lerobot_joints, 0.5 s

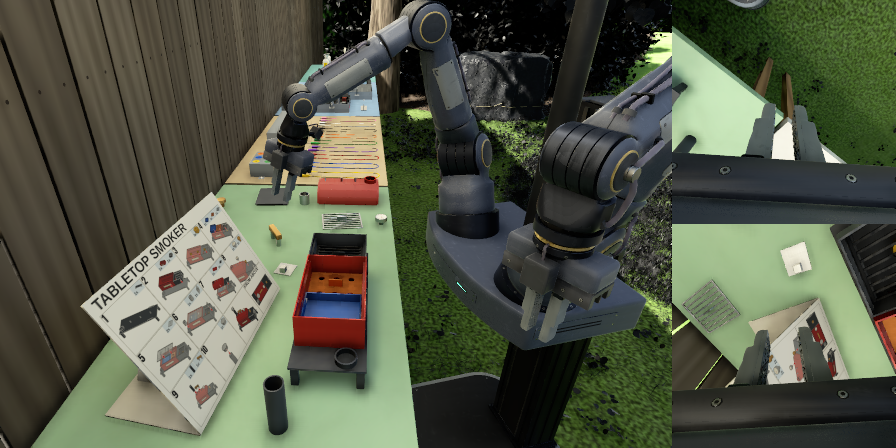R joints -38 33 -42 92 -5 49 -41, 534 -210 249, 23 -8 -97, -67 71 -22, 26. L joints 17 -12 -7 114 -21 71 2, 272 388 298, 0 0 -100, -34 94 0, 16. Torso joints 575. Base. Camera 618 729 675, -20 -85 -48, -97 23 -1
{"right_j1.pos": -38.0, "right_j2.pos": 32.9, "right_j3.pos": -42.2, "right_j4.pos": 92.3, "right_j5.pos": -4.7, "right_j6.pos": 49.1, "right_j7.pos": -40.9, "right_grip.pos": 24, "left_j1.pos": 17.3, "left_j2.pos": -12.4, "left_j3.pos": -6.7, "left_j4.pos": 114.1, "left_j5.pos": -20.9, "left_j6.pos": 70.9, "left_j7.pos": 1.6, "left_grip.pos": 14, "t1.pos": 574.8, "forward.pos": 0.0, "left.pos": 0.0, "turn_left.pos": 0.0}

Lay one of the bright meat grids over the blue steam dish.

{"right_j1.pos": -17.2, "right_j2.pos": 39.3, "right_j3.pos": -26.2, "right_j4.pos": 76.0, "right_j5.pos": -16.1, "right_j6.pos": 39.5, "right_j7.pos": -97.7, "right_grip.pos": 24, "left_j1.pos": 17.3, "left_j2.pos": -12.4, "left_j3.pos": -6.7, "left_j4.pos": 114.1, "left_j5.pos": -21.0, "left_j6.pos": 71.0, "left_j7.pos": 1.6, "left_grip.pos": 14, "t1.pos": 574.4, "forward.pos": 0.0, "left.pos": 0.1, "turn_left.pos": 0.0}
